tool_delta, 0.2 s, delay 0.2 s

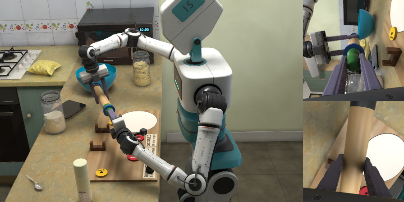R -276 920 1753, 17 98 7, 92 -18 34, 43. L -213 912 1578, -35 0 94, 18 98 7, 27. Base. Camera 1074, -2 47 88, 100 4 0

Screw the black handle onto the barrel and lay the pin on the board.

R500500498501500499490 L500500500500500499510 B500500500
